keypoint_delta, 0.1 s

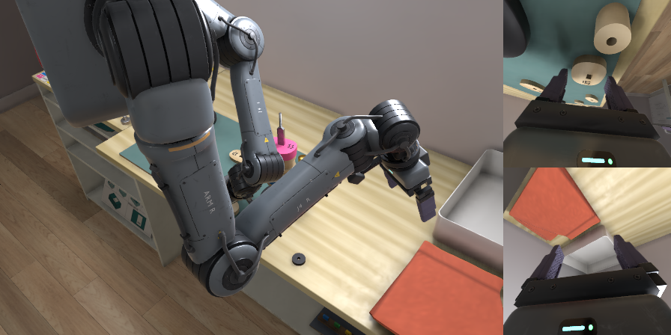R 268 661 647, 32 94 13, -37 0 93, 94. L -138 914 914, -32 82 48, -83 0 -56, 70. Base. Camera 948, -5 65 75, 100 7 0

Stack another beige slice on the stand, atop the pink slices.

R500500500 L500505499501501500501501500 B500500500
